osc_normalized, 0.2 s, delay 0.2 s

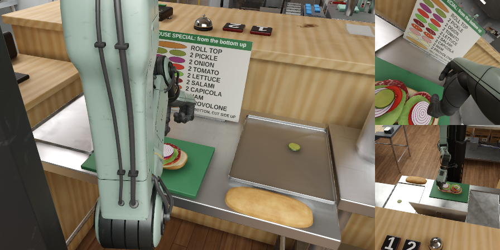R 403 253 104, -1 1 -100, 96 28 -1, 29, tips 22 23 129, 22 90 130, 8 52 90, -13 48 80. Base. Camera -118 -299 609, 61 58 -54, 70 -71 4

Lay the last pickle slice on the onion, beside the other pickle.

[0.226, -0.180, -0.024, 0.000, -0.004, -0.009, 0.50, 0.000, 0.000, 0.000, 0.000, 0.000, 0.000, 0.000, 0.000, 0.000, 0.000, 0.000, 0.000, 0.000, 0.000, 0.000]
